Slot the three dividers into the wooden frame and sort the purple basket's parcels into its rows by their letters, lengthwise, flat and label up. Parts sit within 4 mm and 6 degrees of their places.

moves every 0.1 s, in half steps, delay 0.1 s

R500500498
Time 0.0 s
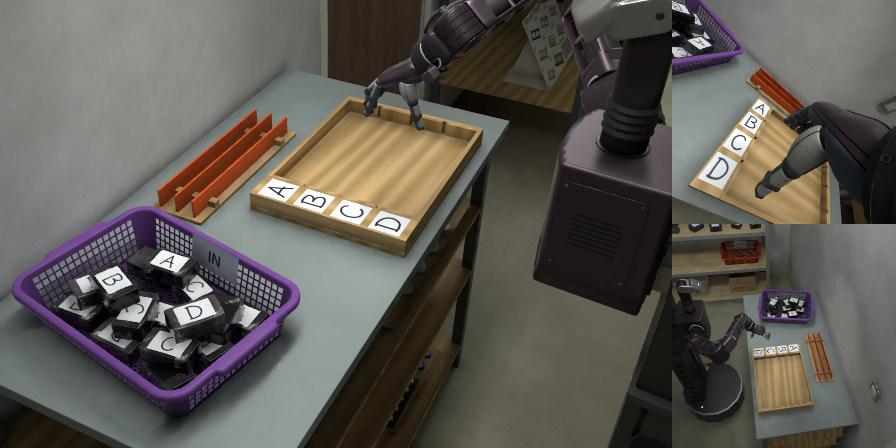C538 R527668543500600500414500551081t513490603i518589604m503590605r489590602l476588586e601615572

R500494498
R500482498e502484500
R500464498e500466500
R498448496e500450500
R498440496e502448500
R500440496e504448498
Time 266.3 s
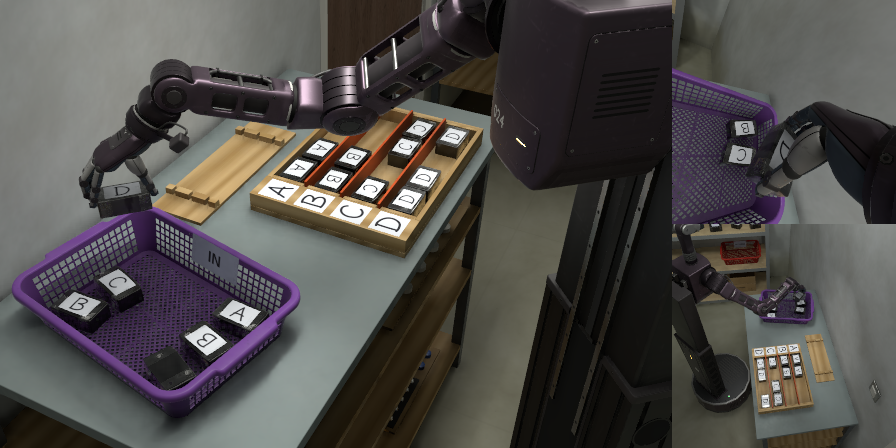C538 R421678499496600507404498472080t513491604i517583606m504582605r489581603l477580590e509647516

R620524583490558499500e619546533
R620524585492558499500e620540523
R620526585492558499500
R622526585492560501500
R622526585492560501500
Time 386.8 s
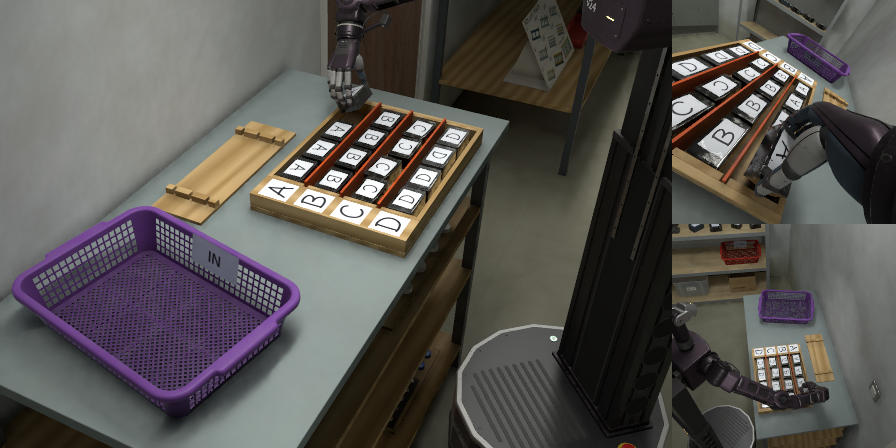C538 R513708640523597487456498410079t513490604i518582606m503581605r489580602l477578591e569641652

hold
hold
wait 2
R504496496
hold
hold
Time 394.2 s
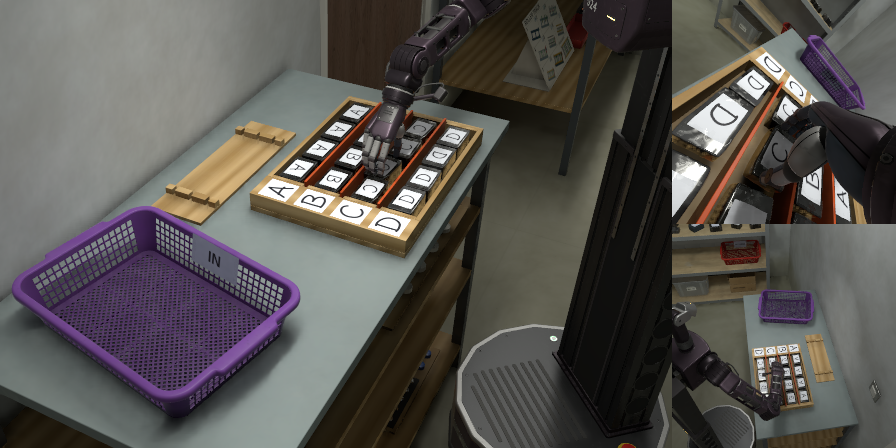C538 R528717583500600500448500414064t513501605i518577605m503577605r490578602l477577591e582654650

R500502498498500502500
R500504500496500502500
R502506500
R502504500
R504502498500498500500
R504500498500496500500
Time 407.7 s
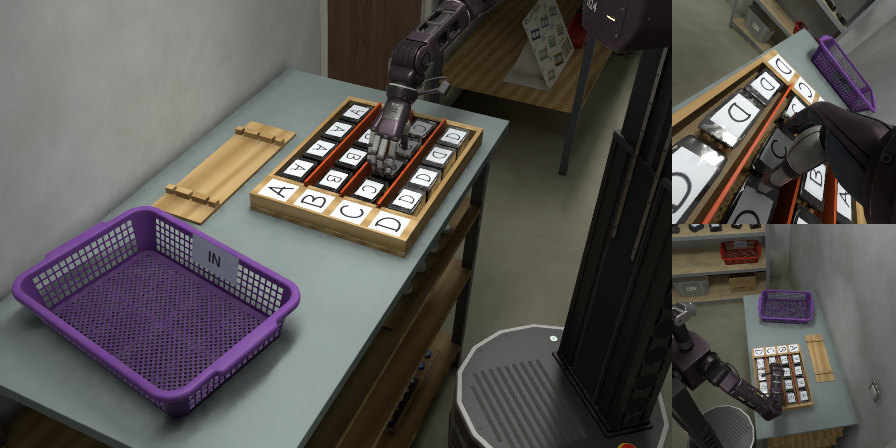C538 R532715584504600506454507412078t513493604i518582606m504583606r489586602l477584588e581652652

R504436523500508500500
R509436553498520502500
R513436586498530502500
R517432610496538504500
R517426622498542504500
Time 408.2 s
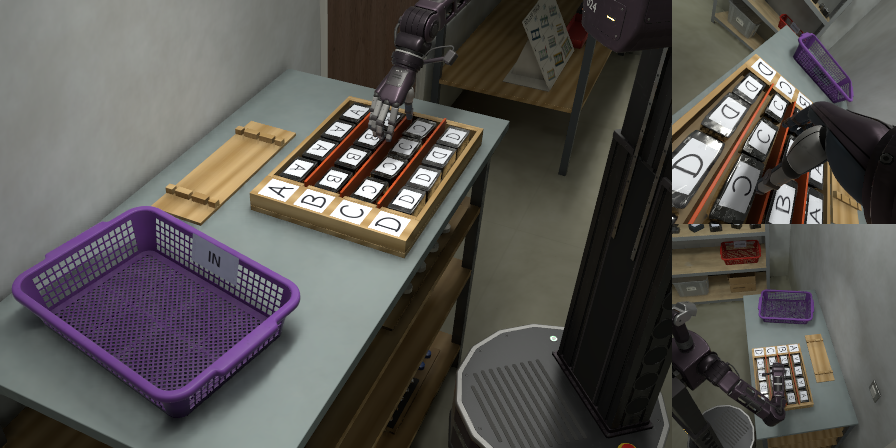C538 R534700596503600504442505419079t513493604i517582606m503585605r489586602l477585588e584642662

R517422626498546504500
R516424620498544504500
R516426612498540502500
R516436596498534500500
R514450578498528500500
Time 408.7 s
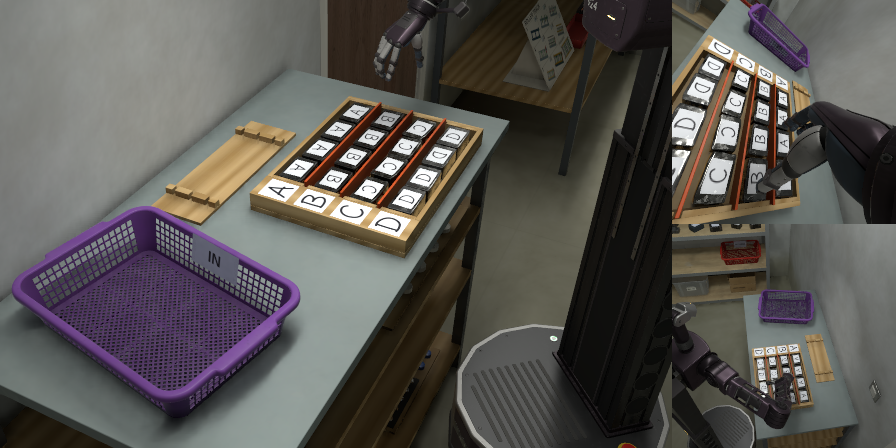C538 R537683624501600501418501443079t513493604i517582606m503585605r489586602l477585588e589600676

R510468555498522500500
R507484527
hold
R500500498502500500500
hold
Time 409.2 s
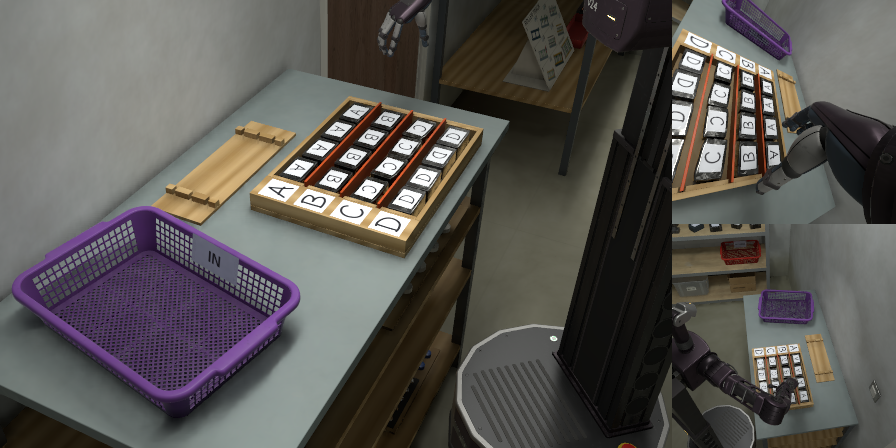C538 R539677634501600500411501454079t513493604i517582606m503585605r489586602l477585588e593585675

hold
hold
R496514479500494502500
R490530457498486502500
R484554426498474504500
R480568407498468504500
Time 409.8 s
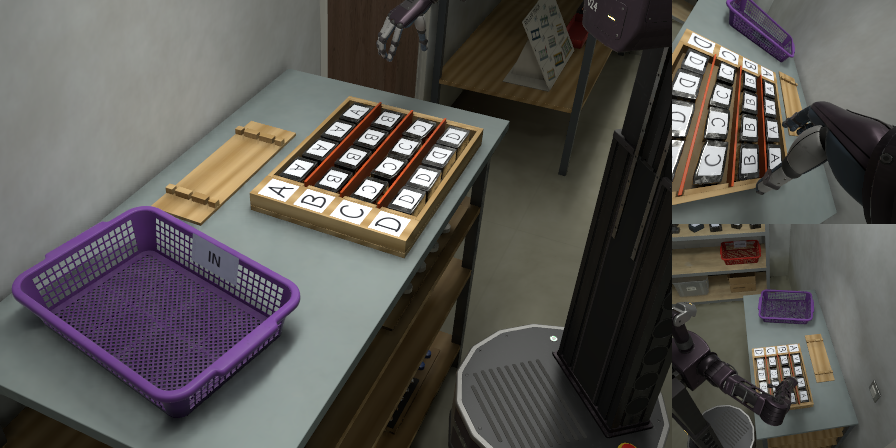C538 R538680631500600500413500450079t513493604i517582606m503585605r489586602l477585588e592589676

R479580397497464506500e505688494
R479584391495462506500e505694472
R478584383495458508500e485672448
R478584379495458506500
R478582383495460506500
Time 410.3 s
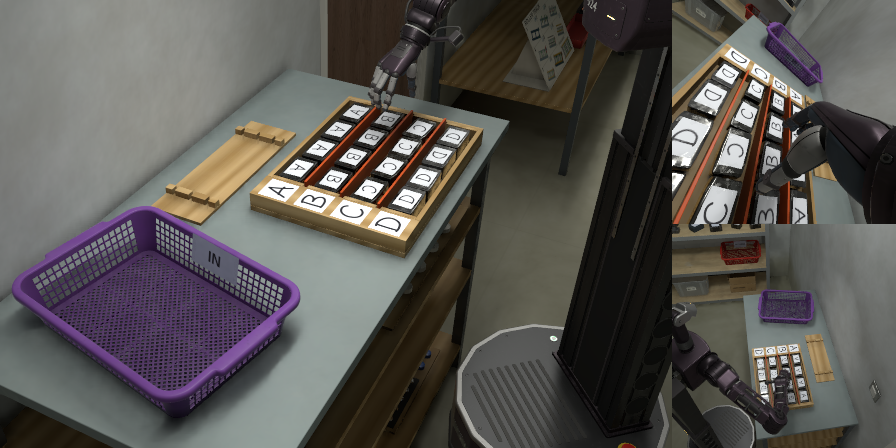C538 R533698608497600496431496428079t513493604i517582606m503585605r489586602l477585588e590627672

R479578391496462504500
R485562416498470504500
R490544439498478504500
R495522467
R499508488500494502500
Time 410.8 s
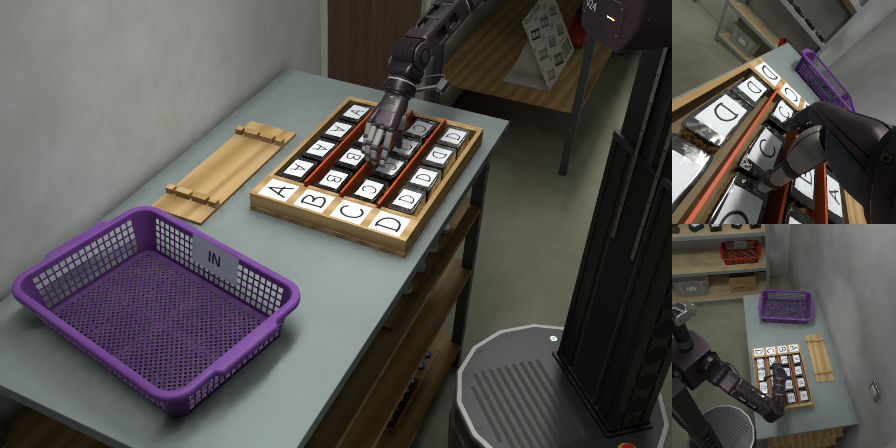C538 R529715584496600492454491411079t513493604i517582606m503585605r489586602l477585588e580649654

hold
R502498500500500500500
hold
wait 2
R502504500
R504510502
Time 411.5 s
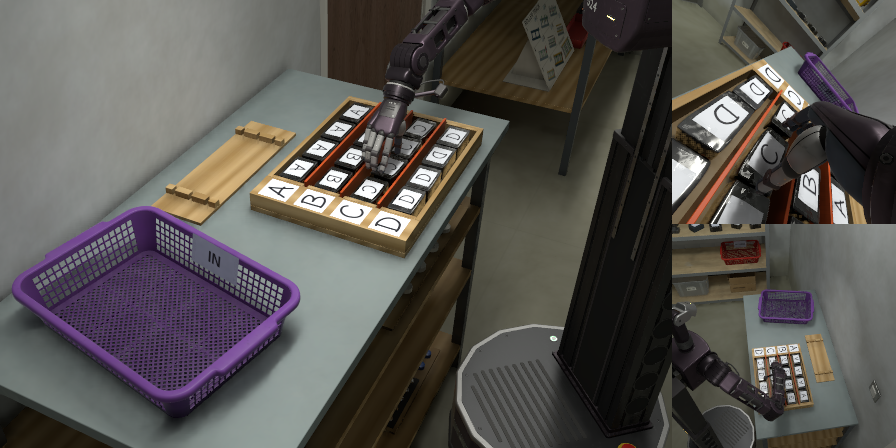C538 R529715583496600492455491411079t513493604i517582606m503585605r489586602l477585588e580649654

R504512502
R504510500
R502506498
hold
R498502496
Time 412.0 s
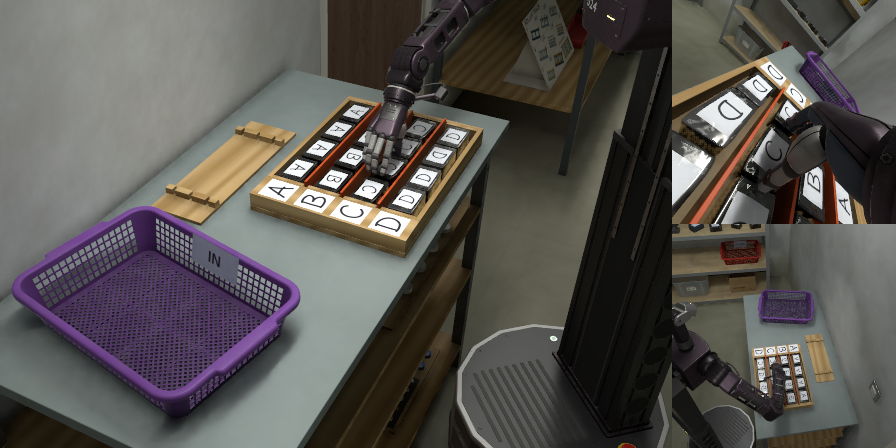C538 R529717584496600492455491411079t513493604i517582606m503585605r489586602l477585588e581649654

R496502496t500501500
R496502496
R496502496
hold
R498500496t499503501
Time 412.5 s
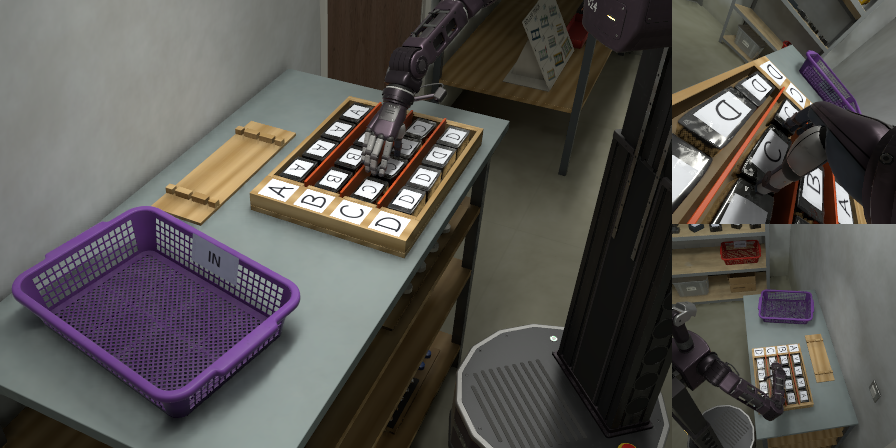C538 R529717583496600492455491411080t513491604i517582606m503585605r489586602l477585588e580649653

R500498496
R500492498t499504501
R502484498
R502478498t500501500
R502482498t500499500
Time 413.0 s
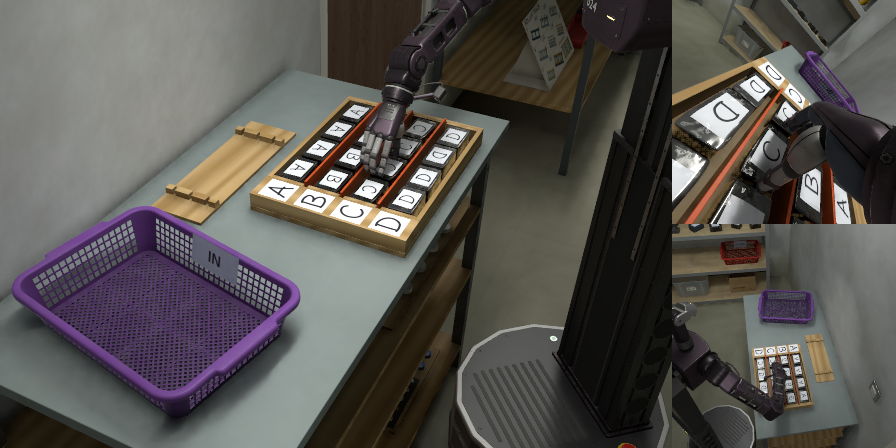C538 R528716583496600492455491411076t513495605i517582606m503585605r489586602l477585588e580649654

Rt500498500
hold
hold
hold
R500482498t500491496i500512495m500509498r500509497l500506496
R500464498
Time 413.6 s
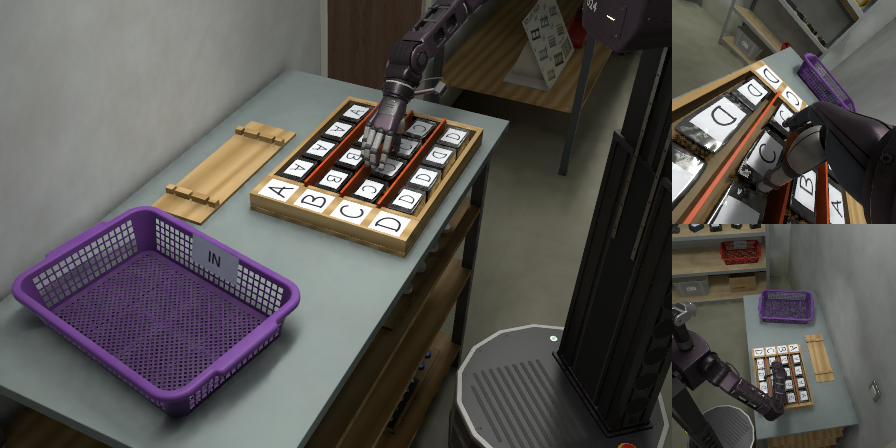C538 R528714583496600492455491411078t512493604i517582606m503585605r489586602l477585588e580648654

R497446506500502500500
R494440517500506500500l500504497
R483438548502518498500
R472440579504528496500
R474438610504538496500
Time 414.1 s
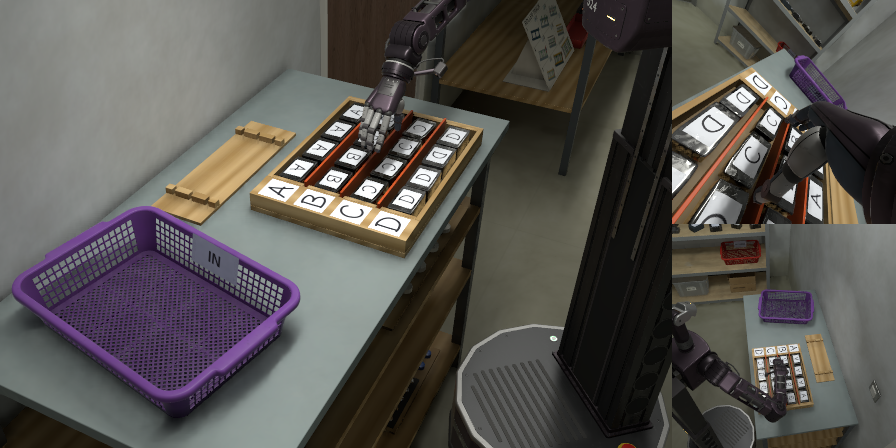C538 R527703587496600492451491413081t512485601i517591603m503594603r489595599l478588585e580642659

R487432623504542496500
R513428628506544497500
R537428623507542495500
R559432611505540494500l499502499
R566438599503536494500
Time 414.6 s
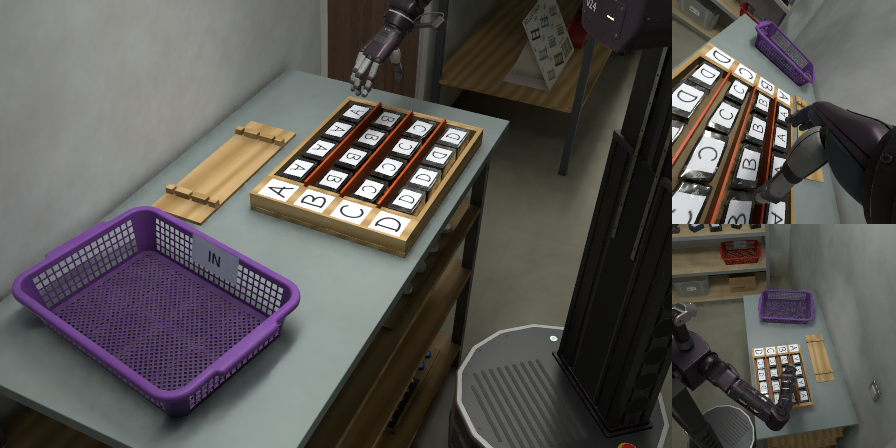C538 R526688615497600498426496433081t512484600i517591603m503594603r489595599l478589585e588617674

R560452577503530494500l499502498
R548464557500522496500l499503498
R529480531500514498500l499503498
Rl500502498
Rl500501499
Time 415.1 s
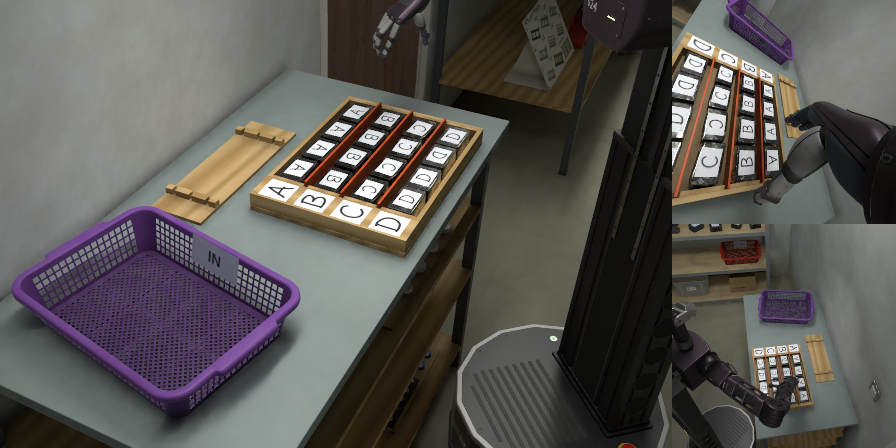C538 R538677633499600499413499451081t512484600i517591603m503594603r489595599l476592583e595587676

R498502498
hold
R500500498
hold
hold
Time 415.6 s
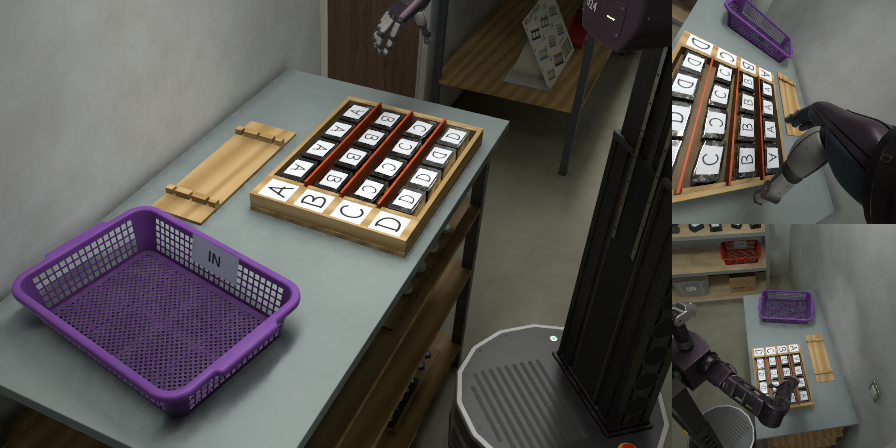C538 R538677633500600500412500452081t512484600i517592603m503594603r489595599l477593582e596587676

hold
hold
hold
hold
hold
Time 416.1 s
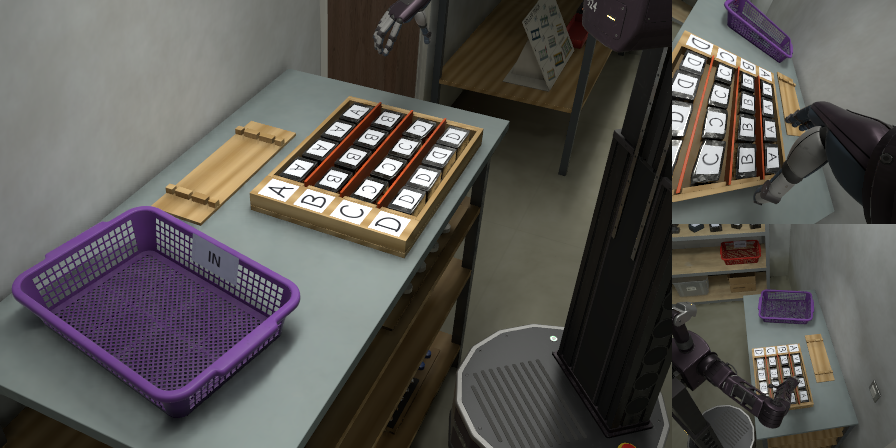C538 R538677633500600500412500452081t512484600i517592603m503594603r489595599l477593582e596587676

hold
hold
hold
hold
hold
hold
hold
hold
hold
hold
hold
hold
hold
Ri500501499
Ri500501499
hold
Ri500503498
done
